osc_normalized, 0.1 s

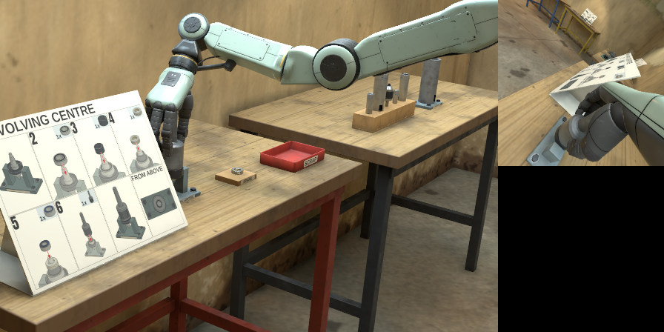R 778 91 951, 0 0 -100, 10 100 0, 48, tips 20 21 149, 31 88 150, 8 89 150, -14 52 68. Camera 74 1704 1500, 29 -90 -32, -94 -33 7

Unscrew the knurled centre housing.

[-0.006, 0.000, 0.000, -0.001, 0.013, -0.023, 0.16, 0.000, 0.000, 0.000, -0.001, 0.013, 0.000, 0.000, 0.013, 0.000, 0.000, 0.000, 0.000]
